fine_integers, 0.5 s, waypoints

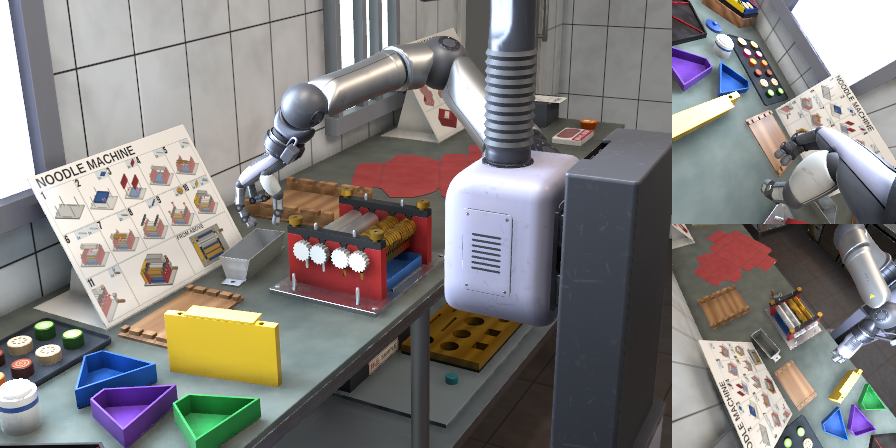R 453 16 211, -13 -3 -99, 96 24 -13, 28, tips 12 19 104, 20 59 105, 6 60 105, -9 34 55. Base. Camera -366 1136 714, 49 -80 -35, -86 -51 -3
45317,1575,21095,-18873,-24031,1507,2837,1234,1859,10411,1964,5940,10497,569,5971,10526,-852,3429,5515,0,0,0

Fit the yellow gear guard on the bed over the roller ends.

44900,7134,20194,-11936,-28222,2490,3998,1234,1259,10411,1964,6540,10497,569,6571,10526,-850,3429,5525,7,-3,0
